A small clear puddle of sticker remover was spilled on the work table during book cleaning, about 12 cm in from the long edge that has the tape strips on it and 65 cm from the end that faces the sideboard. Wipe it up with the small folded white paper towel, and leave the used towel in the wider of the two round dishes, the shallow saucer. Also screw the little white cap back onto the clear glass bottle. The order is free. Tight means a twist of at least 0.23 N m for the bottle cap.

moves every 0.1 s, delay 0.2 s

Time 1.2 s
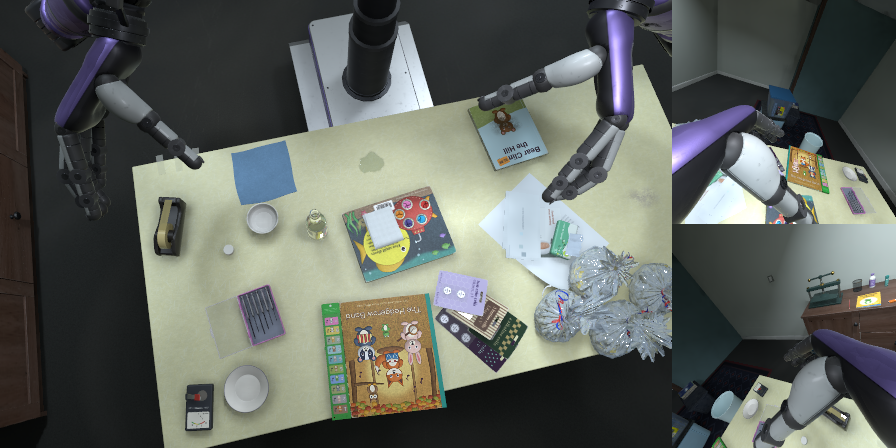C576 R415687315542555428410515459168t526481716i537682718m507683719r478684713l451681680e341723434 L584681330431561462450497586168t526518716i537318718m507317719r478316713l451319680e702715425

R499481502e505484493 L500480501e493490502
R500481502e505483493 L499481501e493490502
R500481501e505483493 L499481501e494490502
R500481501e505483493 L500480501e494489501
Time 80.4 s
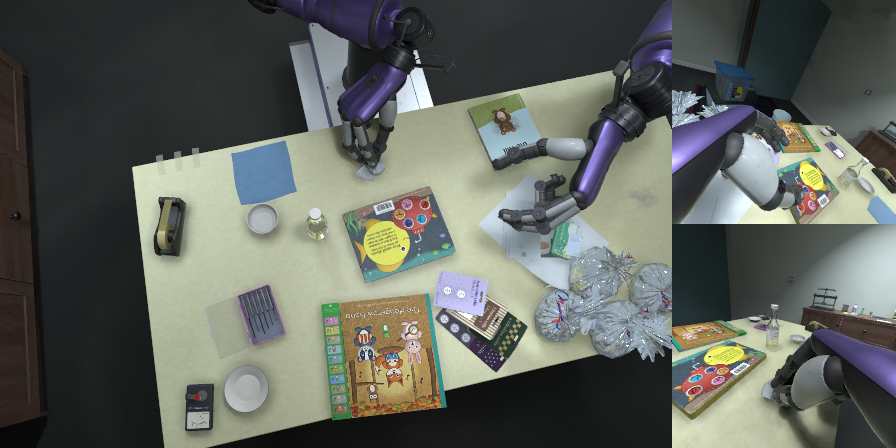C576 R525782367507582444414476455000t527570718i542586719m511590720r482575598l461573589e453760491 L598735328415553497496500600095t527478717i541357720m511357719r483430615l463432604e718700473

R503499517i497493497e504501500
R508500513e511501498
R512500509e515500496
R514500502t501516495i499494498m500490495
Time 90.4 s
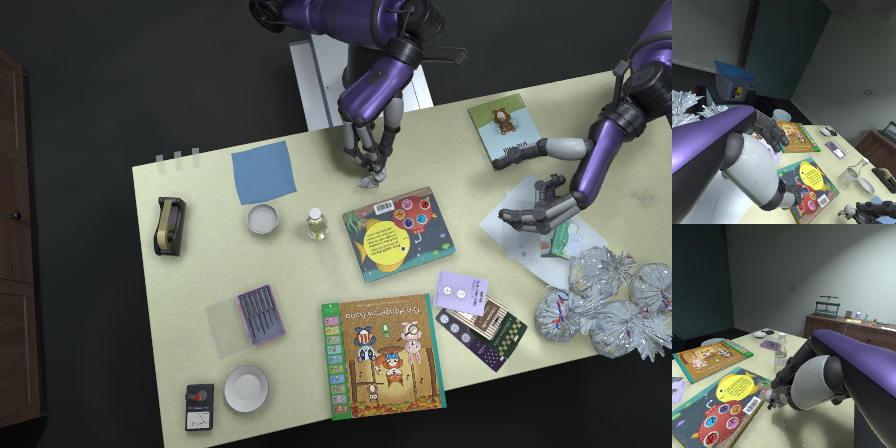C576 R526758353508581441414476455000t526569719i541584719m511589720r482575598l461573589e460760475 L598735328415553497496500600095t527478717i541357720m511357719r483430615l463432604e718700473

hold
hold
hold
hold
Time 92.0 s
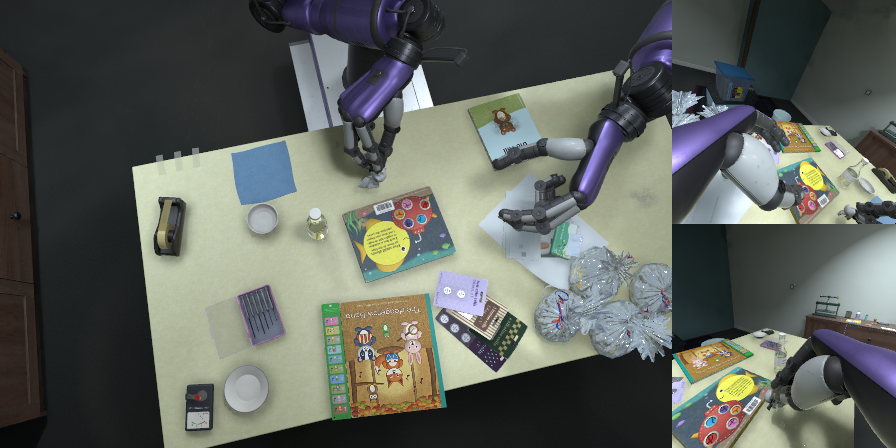C576 R526758353508581441414476455000t526569719i541584719m511589720r482575598l461573589e460760475 L598735328415553497496500600095t527478717i541357720m511357719r483430615l463432604e718700473

hold
hold
hold
hold
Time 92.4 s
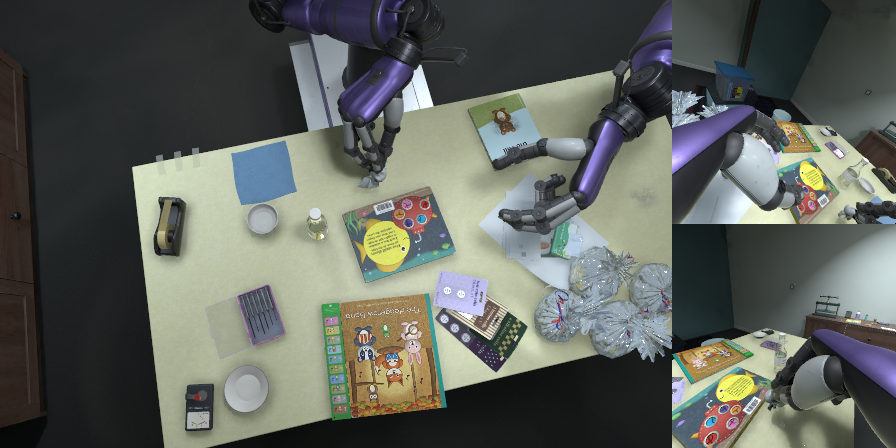C576 R526758353508581441414476455000t526569719i541584719m511589720r482575598l461573589e460760475 L598735328415553497496500600095t527478717i541357720m511357719r483430615l463432604e718700473

hold
hold
hold
hold
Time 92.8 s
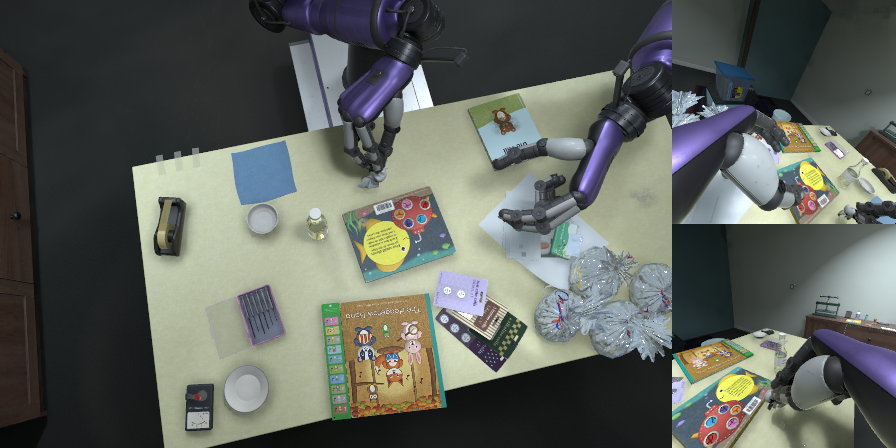C576 R526758353508581441414476455000t526569719i541584719m511589720r482575598l461573589e460760475 L598735328415553497496500600095t527478717i541357720m511357719r483430615l463432604e718700473

hold
hold
hold
hold
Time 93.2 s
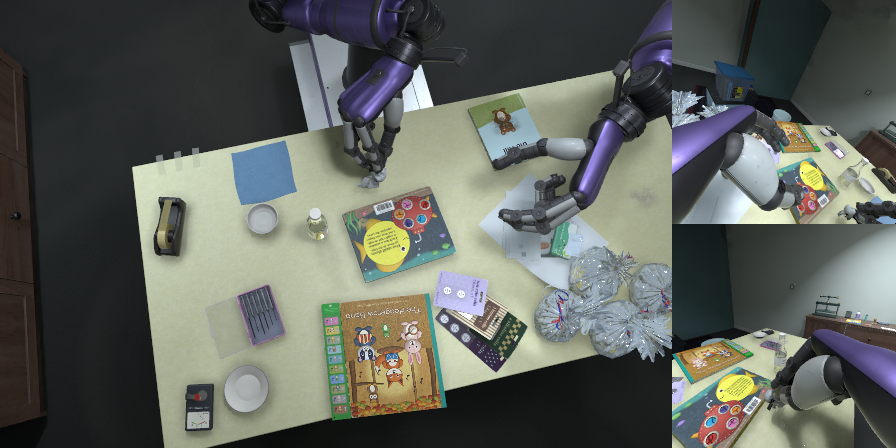C576 R526758353508581441414476455000t526569719i541584719m511589720r482575598l461573589e460760475 L598735328415553497496500600095t527478717i541357720m511357719r483430615l463432604e718700473

hold
hold
hold
hold
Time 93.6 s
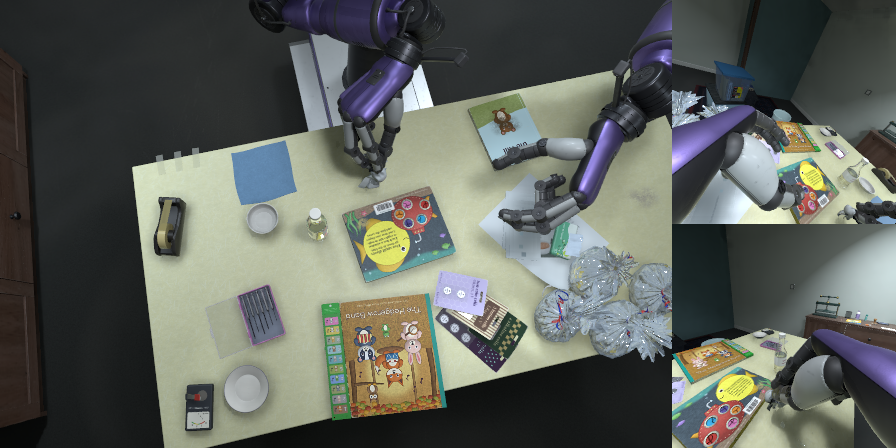C576 R526758353508581441414476455000t526569719i541584719m511589720r482575598l461573589e460760475 L598735328415553497496500600095t527478717i541357720m511357719r483430615l463432604e718700473

hold
hold
hold
hold
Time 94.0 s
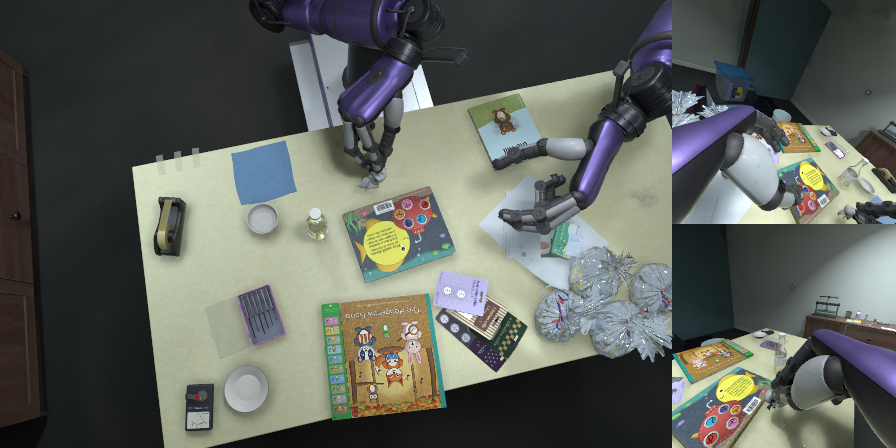C576 R526758353508581441414476455000t526569719i541584719m511589720r482575598l461573589e460760475 L598735328415553497496500600095t527478717i541357720m511357719r483430615l463432604e718700473

hold
hold
hold
R499504509
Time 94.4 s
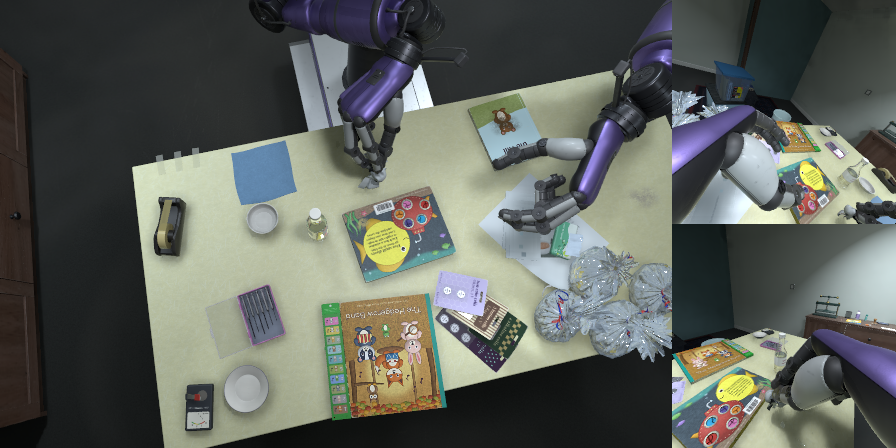C576 R526758353508581441414476455000t526569719i541584719m511589720r482575598l461573589e460760475 L598735328415553497496500600095t527478717i541357720m511357719r483430615l463432604e718700473

R498510519
R497516528500500501500t501513496i500498499e492501514
R497520534501500501500t501511497i500499499e491500516
R496523537502501501500t501513496i499498499e491500520
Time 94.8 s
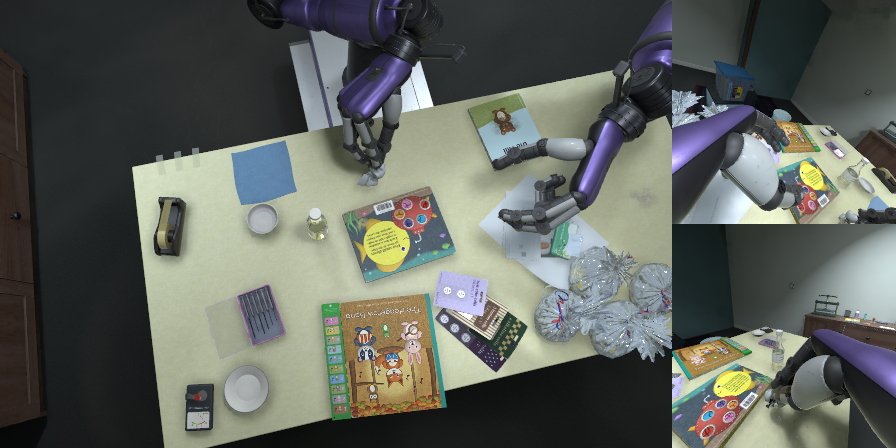C576 R526761358508581442414476455000t526569719i541584719m511589720r482575598l461573589e458760479 L598735328415553497496500600095t527478717i541357720m511357719r483430615l463432604e718700473

R496524537t501515495i499498499m499493496e492499521
R498526527t501516495i499497499m499492496e494499514
R500527514502500501500t502518494i499496498m499491495e499500505
R502526503t502520494m499490495e504500497
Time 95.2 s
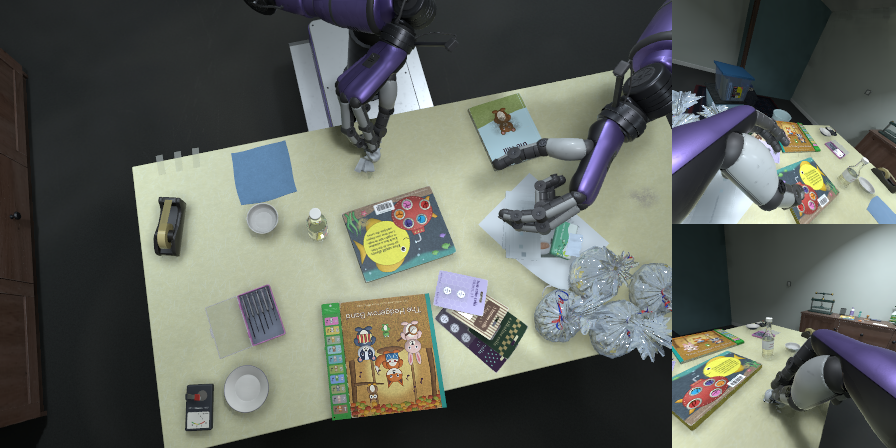C576 R524771374507581442414476455000t526569718i540584718m511589720r482575598l461573589e451760490 L598735328415553497496500600095t527478717i541357720m511357719r483430615l463432604e718700473

R503521497t502520493i498495498
R504513492
R505506489
R503501488
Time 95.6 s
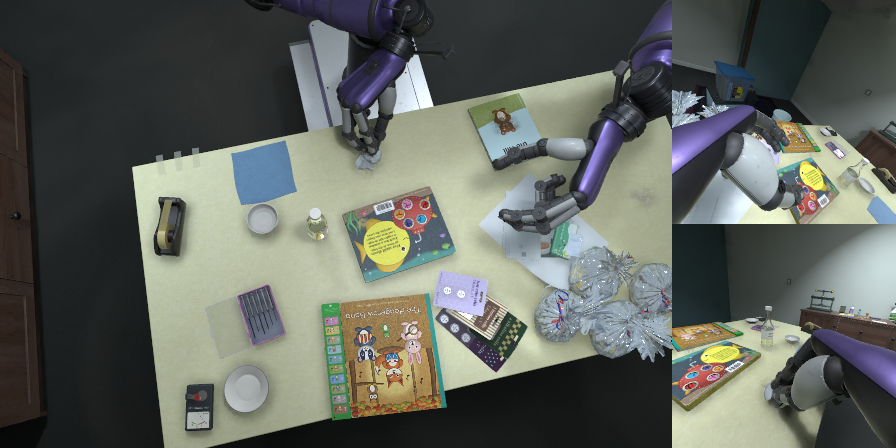C576 R525782374506582443414475456000t526569718i540583718m511589720r482575598l461573589e449760493 L598735328415553496496500600095t527478717i541357720m511357719r483430615l463432604e718700473

R500499490
R496499493
R492499496
R491499500t502515495i500498499m500493496
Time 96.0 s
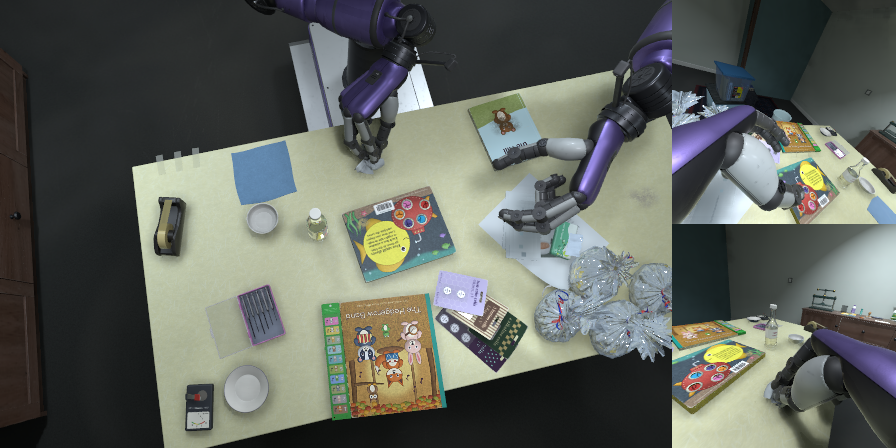C576 R526783369506583444414476455000t526568718i540583718m511589720r482575598l461573589e452760490 L598735328415553497496500600095t527478717i541357720m511357719r483430615l463432604e718700473

R492499504t501511497i501500500m500495497
R495499507t501512497m500494497e497501495
R497500509t501511497
R501500507
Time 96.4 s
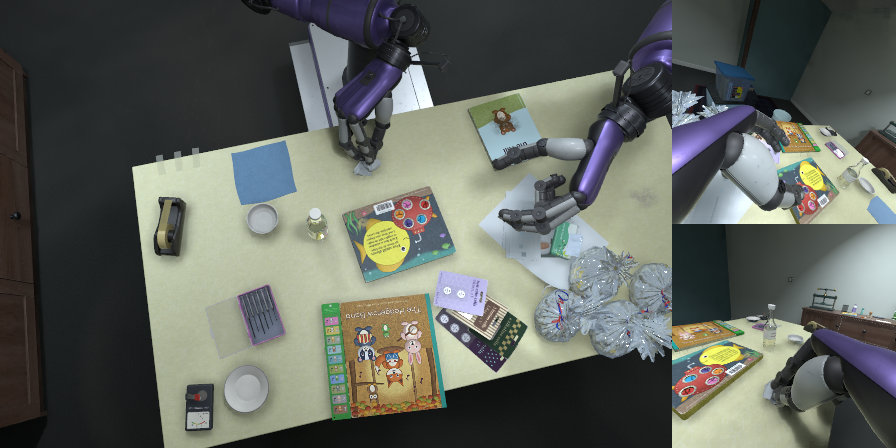C576 R523782369507583444414476455000t526568718i541583718m511589720r482575598l461573589e449760491 L598735328415553497496500600095t527478717i541357720m511357719r483430615l463432604e718700473

R504499504t501513496i499499499
R507499500t501511497m499494497
R509499496
R509499491
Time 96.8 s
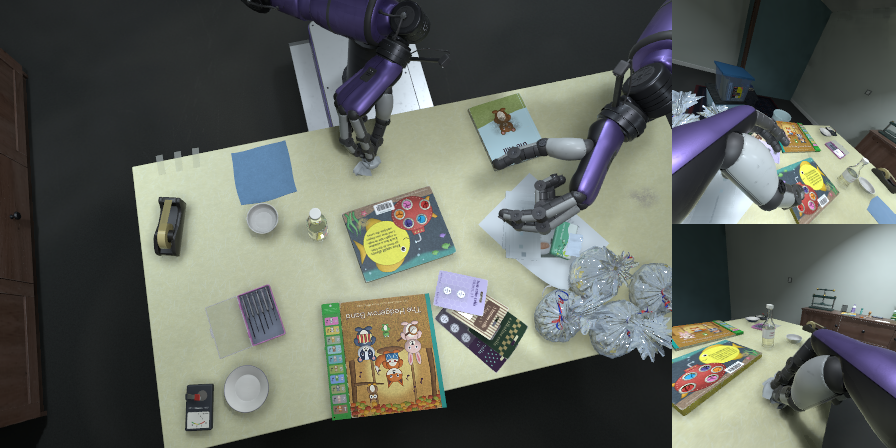C576 R524782371507582444414476455000t526568718i541584718m512589720r482575598l461573589e448760492 L598735328415553497496500600095t527478717i541357720m511357719r483430615l463432604e718700473

R507499488
R503499485t501512497
R498499485t501514496m499493497e504500481
R495499487t501516495i499498499m499492496e499500483
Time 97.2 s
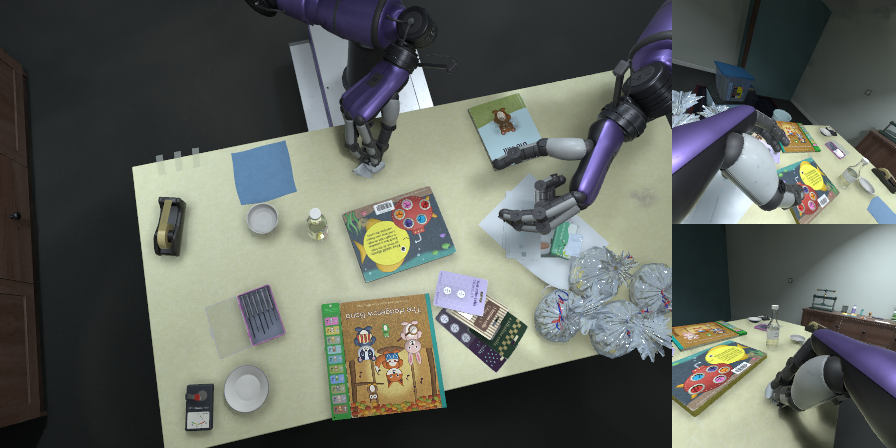C576 R527782367506582444414476455000t526568719i541583718m511589720r482575598l461573589e453761489 L598735328415553496496500600095t527478717i541357720m511357719r483430615l463432604e718700473

R492499490t502517495i499497499e497500487
R490499494t502519494i499496498m499491495e496501491
R491499498t502517495i499497499m499492496e496501493
R494499502t501512497i500499500m500494497
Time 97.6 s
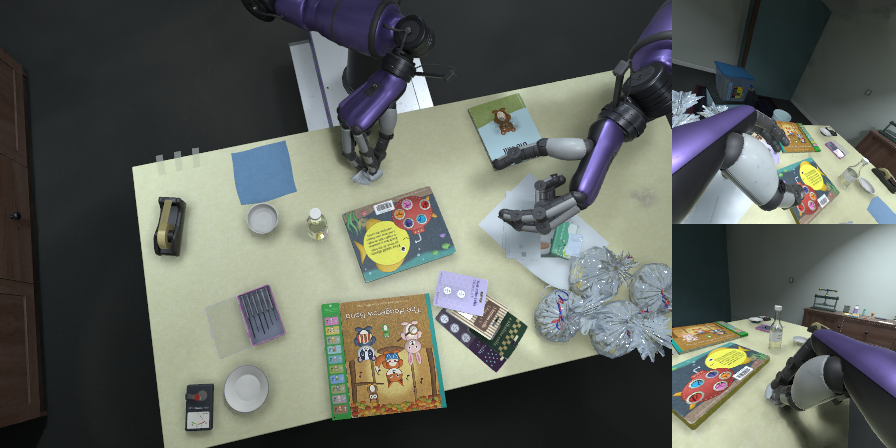C576 R525783361506583444414476455000t526569719i541584718m511589720r482575598l461573589e453761485 L598735328415553496496500600095t527478717i541357720m511357719r483430615l463432604e718700473

R497499504t501511497
R501499504i499499499
R505499503i499498499
R508499500
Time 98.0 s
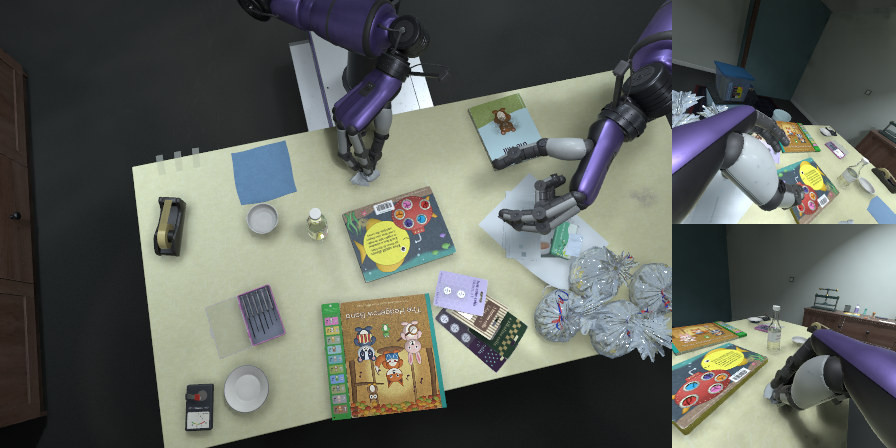C576 R523783361507583444414476455000t526569719i542586719m512590721r482575598l461573589e450761485 L598735328415553497496500600095t527478717i541357720m511357719r483430615l463432604e718700473

R510499497
R510499494
R507499493
R502500491t501512496i499496498
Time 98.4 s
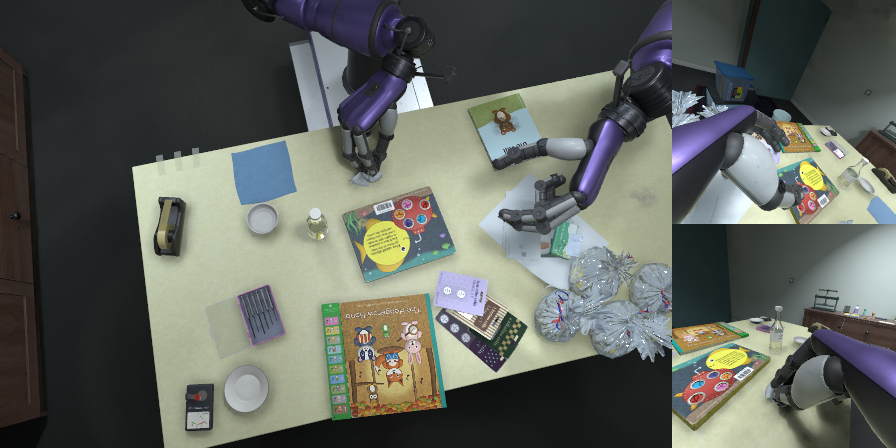C576 R526782361506582444414476455000t526569719i541586719m512590721r482575598l461573589e453761484 L598735328415553497496500600095t527478717i541357720m511357719r483430615l463432604e718700473

R498500491t501514495i498495498m499492496
R495499492t501515495i498495498m499491496
R492498495t501514495m499492496e496500489
R490498500t501510497i499497499m499494497e494500492
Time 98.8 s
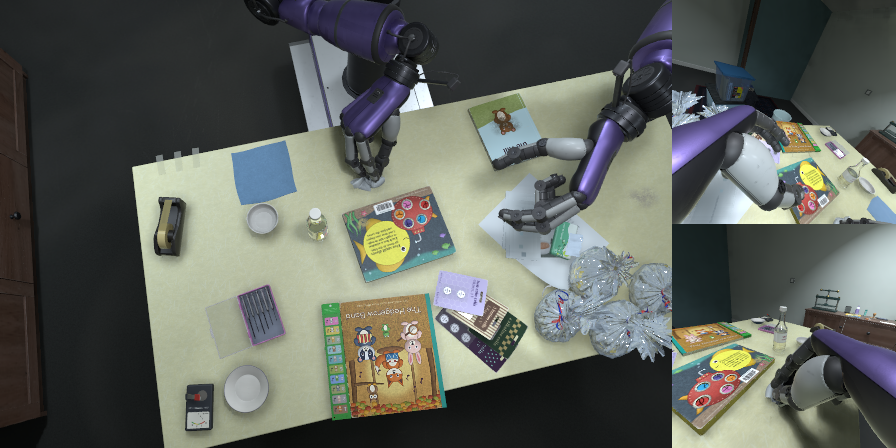C576 R527783356506583444414476455000t526569718i541586719m512590720r482575598l461573589e456761482 L598735328415553496496500600095t527478717i541357720m511357719r483430615l463432604e718700473

R490499504e494500496
R493500508t501511497
R497499510
R501499510t501512497m499493497
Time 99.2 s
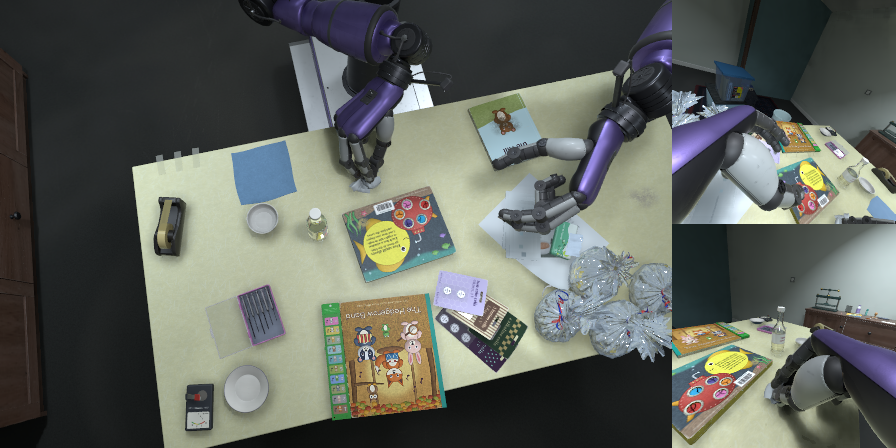C576 R523782356507583444414476455000t526569718i541586719m511590720r482575598l461573589e452761481 L597735328415553497496500600095t527478717i541357720m511357719r483430615l463432604e718700473

R505500509t501510497m499494497
R508500506
R509500502
R509499497
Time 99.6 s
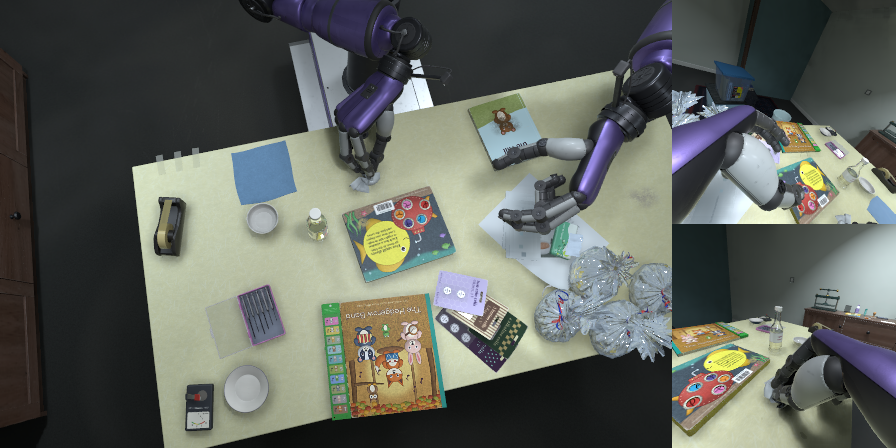C576 R524782360507582444414476455000t526569718i541586719m511590720r482575598l461573589e451761484 L598735328415553497496500600095t527478717i541357720m511357719r483430615l463432604e718700473

R507497494
R503487496e509499486
R500476499499500499500e507499486
R499468495t501512497m500493497e508499484
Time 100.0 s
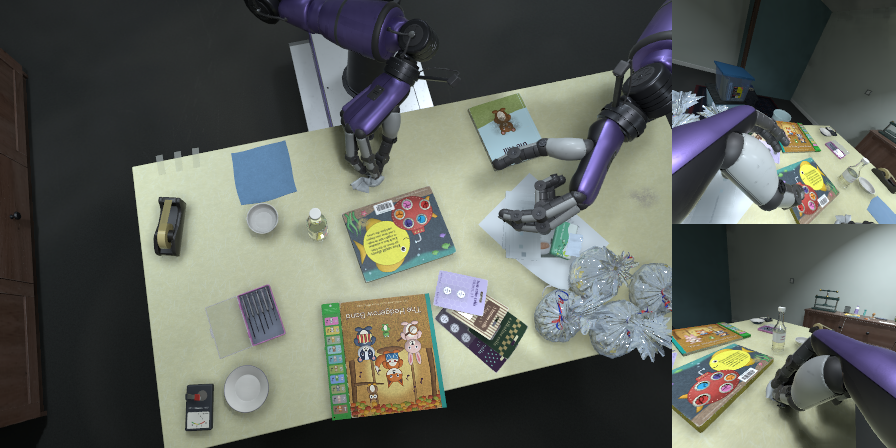C576 R528782358506582444414475455000t526569718i541586719m511590720r482575598l461573589e455761483 L598735328415553497496500600095t527478717i541357720m511357719r483430615l463432604e718700473

R498466488499499499500t501511497e511499479
R498466479t501513496i499496499e512498473
R497467474t501511497i499497499e514497469
R496470475498500500500t501510497m499494497e513496470
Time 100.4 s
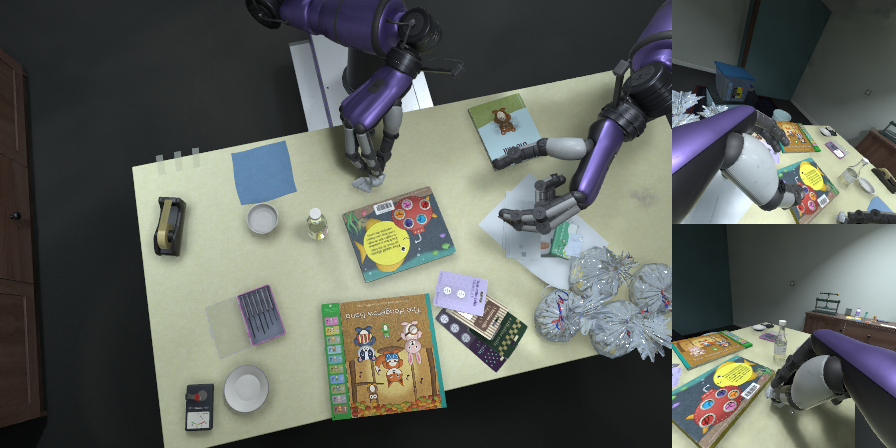C576 R527768354508582443414476455000t526569719i541586719m511590720r482575598l461573589e457760478 L598735328415553496496500600095t527478717i541357720m511357719r483430615l463432604e718700473

R497475480e510497474
R497482486t501512496i500498499m499493497e508497480
R498486491t501511496i500499499m500494497e506497485
R499492496498500499500t501513496i500498499m500493497e503498489
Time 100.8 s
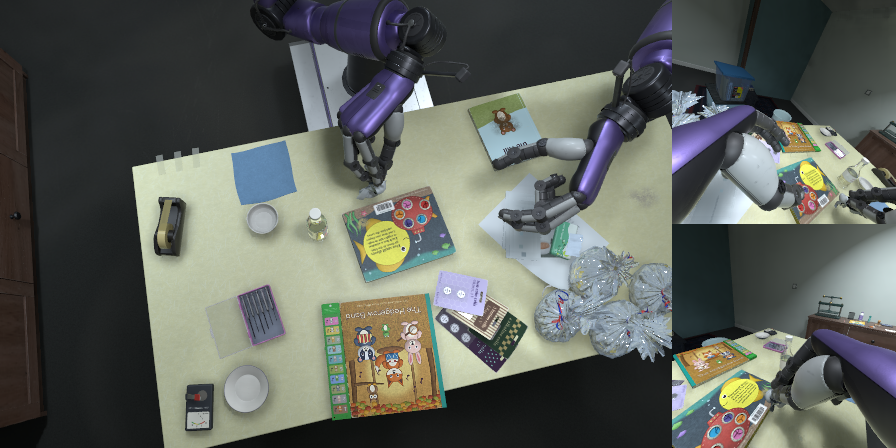C576 R526757344508582443414476454000t526569719i541584719m511590720r482575598l461573589e461759468 L598735328415553496496500600095t527478717i541357720m511357719r483430615l463432604e718700473

Rt501511497i500500499m500494497
R500500501t501512497m499494497
Rm499495497
hold
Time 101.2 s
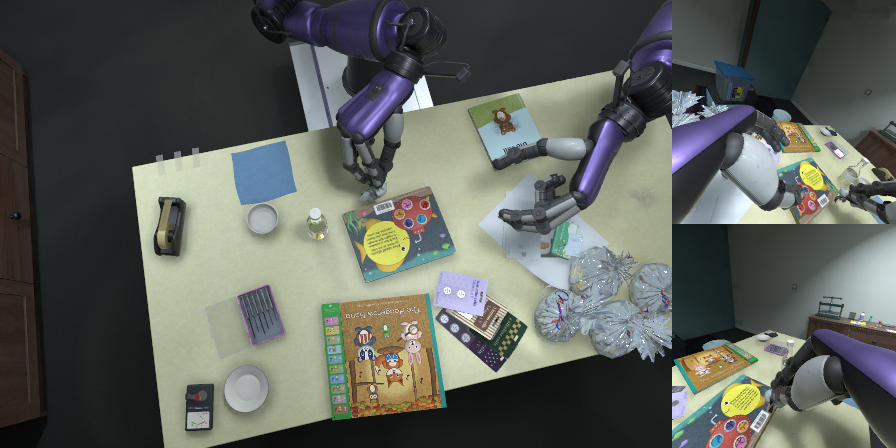C576 R526754342509581442414477455000t526568719i541583718m512589720r482575598l461573589e462759466 L598735328415553497496500600095t527478717i541357720m511357719r483430615l463432604e718700473

R499499501499500500500
hold
hold
hold
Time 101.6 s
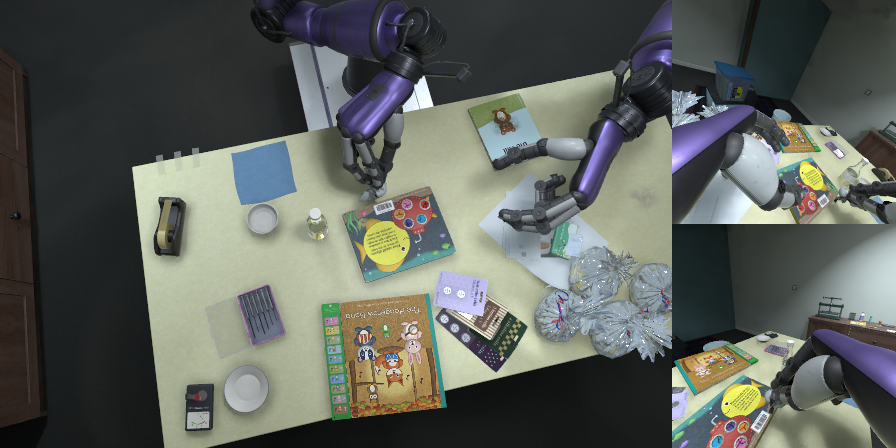C576 R526754342508580441414476455000t526568719i541583718m511589720r482575598l461573589e462759466 L598735328415553497496500600095t527478717i541357720m511357719r483430615l463432604e718700473

hold
hold
hold
hold
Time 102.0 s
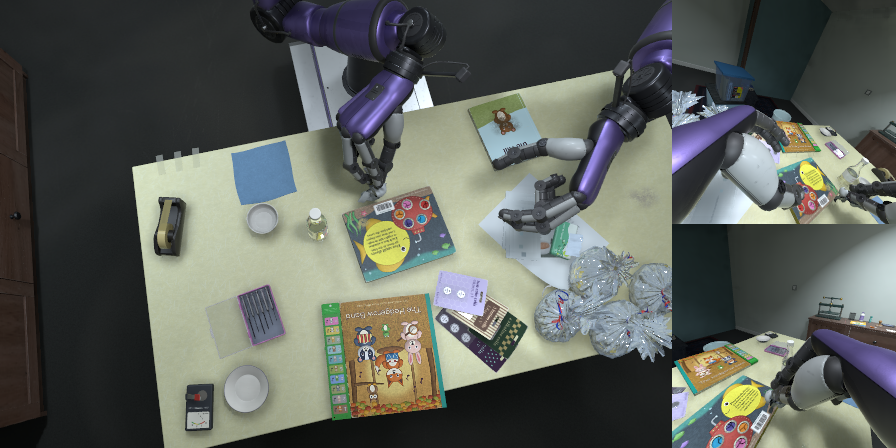C576 R526754342509580441414476455000t526568719i541583718m511589720r482575598l461573589e461759466 L598735328415553497496500600095t527478717i541357720m511357719r483430615l463432604e718700473

hold
hold
hold
hold
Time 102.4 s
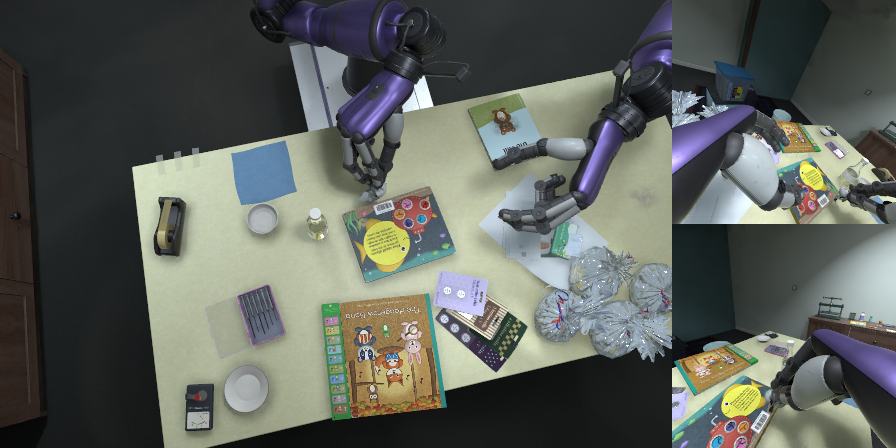C576 R526754342509580441414476455000t526568719i541583718m511589720r482575598l461573589e461759466 L598735328415553497496500600095t527478717i541357720m511357719r483430615l463432604e718700473

hold
hold
hold
hold
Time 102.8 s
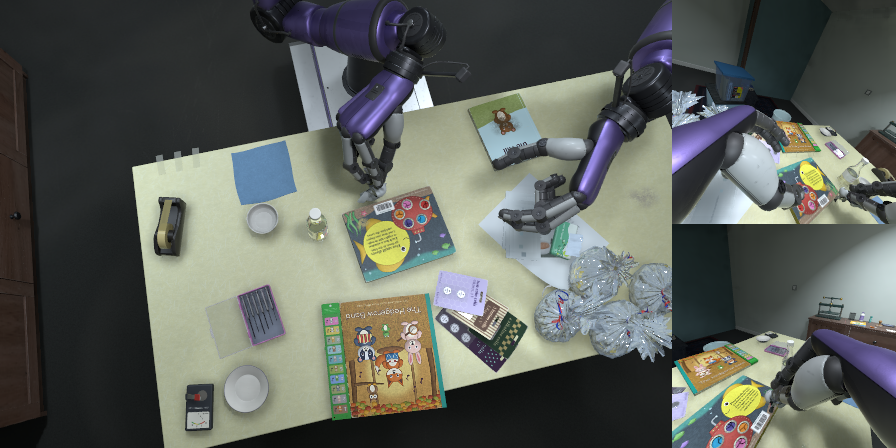C576 R526754342509580441414476455000t526568719i541583718m511589720r482575598l461573589e461759466 L598735328415553497496500600095t527478717i541357720m511357719r483430615l463432604e718700473

hold
hold
hold
hold
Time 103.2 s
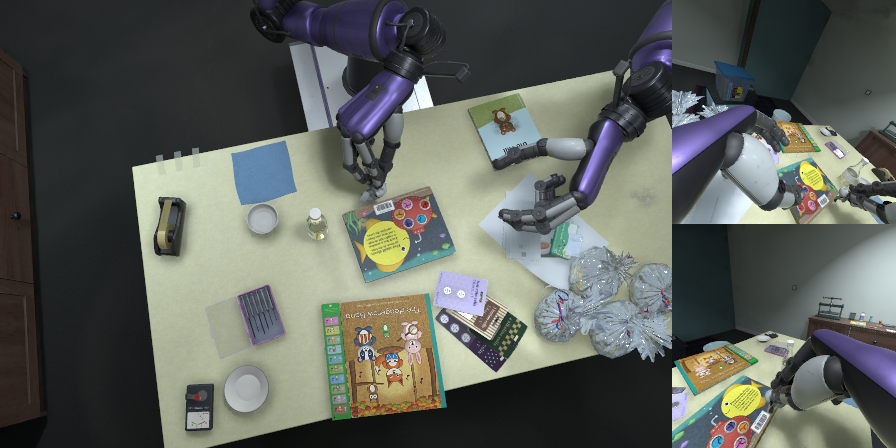C576 R526754342509580441414476455000t526568719i541583718m511589720r482575598l461573589e461759466 L598735328415553497496500600095t527478717i541357720m511357719r483430615l463432604e718700473

hold
hold
hold
hold
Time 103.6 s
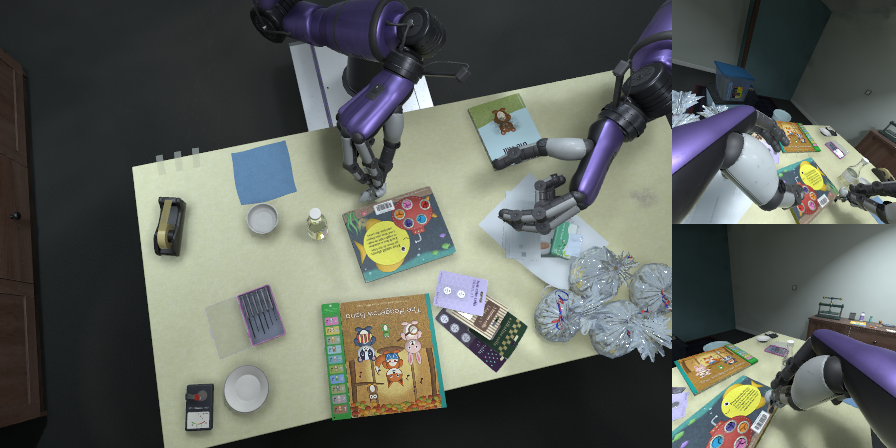C576 R526754342509580441414476455000t526568719i541583718m511589720r482575598l461573589e461759466 L598735328415553497496500600095t527478717i541357720m511357719r483430615l463432604e718700473

hold
hold
hold
hold
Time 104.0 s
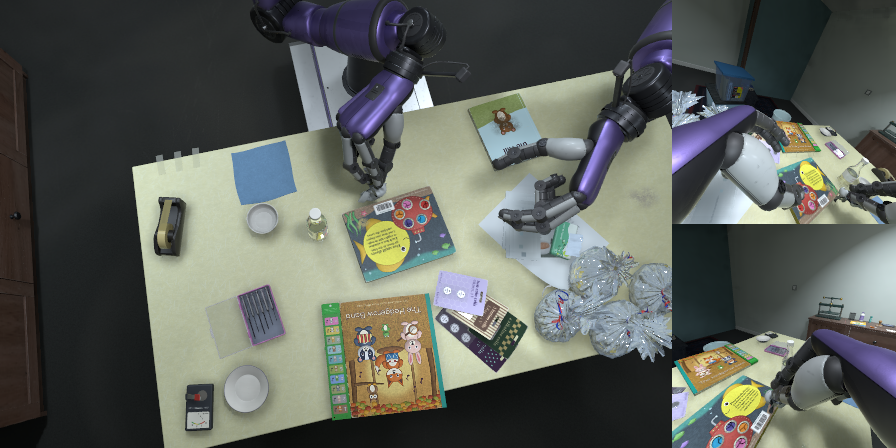C576 R526754342509580441414476455000t526568719i541583718m511589720r482575598l461573589e461759466 L598735328415553497496500600095t527478717i541357720m511357719r483430615l463432604e718700473

hold
hold
hold
hold
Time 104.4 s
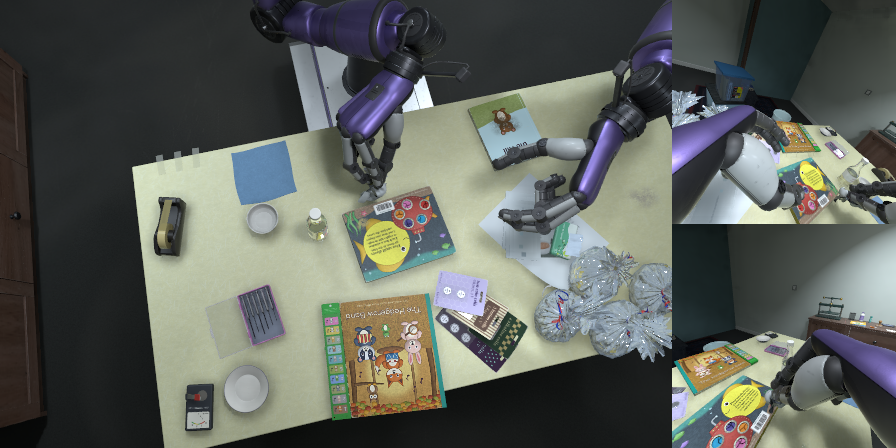C576 R526754342509580441414476455000t526568719i541583718m511589720r482575598l461573589e461759466 L598735328415553497496500600095t527478717i541357720m511357719r483430615l463432604e718700473

hold
hold
hold
hold
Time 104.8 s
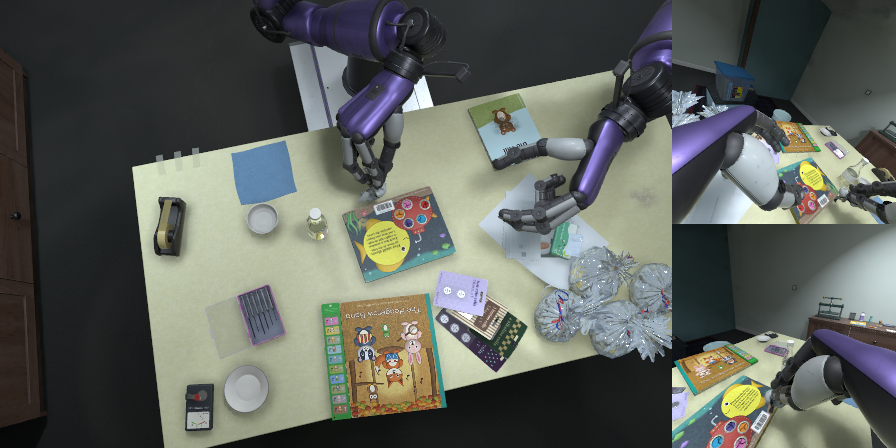C576 R526754342509580441414476455000t526568719i541583718m511589720r482575598l461573589e461759466 L598735328415553497496500600095t527478717i541357720m511357719r483430615l463432604e718700473

hold
hold
hold
hold
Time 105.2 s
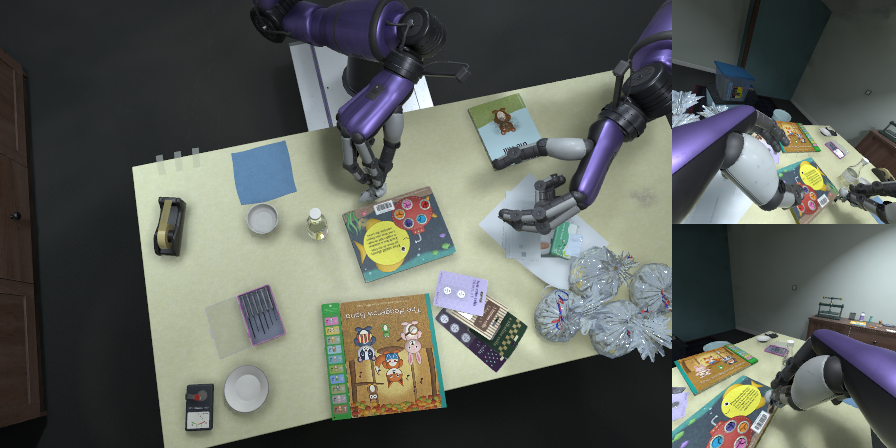C576 R526754342509580441414476455000t526568719i541583718m511589720r482575598l461573589e461759466 L598735328415553497496500600095t527478717i541357720m511357719r483430615l463432604e718700473

hold
hold
hold
hold
